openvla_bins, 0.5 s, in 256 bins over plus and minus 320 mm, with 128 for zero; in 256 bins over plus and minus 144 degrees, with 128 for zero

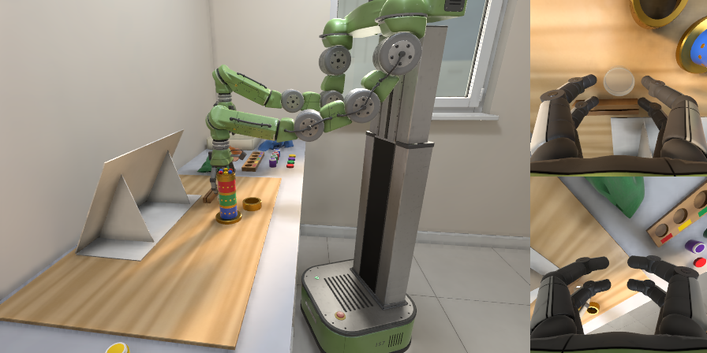R -169 -184 1280, 2 94 34, 75 -24 62, 22, tips 18 -19 130, 18 19 130, -18 19 130, -18 -19 131. L -153 38 1068, 2 94 34, -21 34 -92, 62, tips 19 39 147, 18 -39 147, -18 -39 146, -18 39 146. Base. Camera 1260, -2 -94 -34

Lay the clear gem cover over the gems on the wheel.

128 128 128 128 128 128 45 128 128 128 128 128 128 128 128 128 128 128 128 128 140 132 128 128 128 109 128 126 128 128 130 128 128 130 128 128 126 128 128 128 128
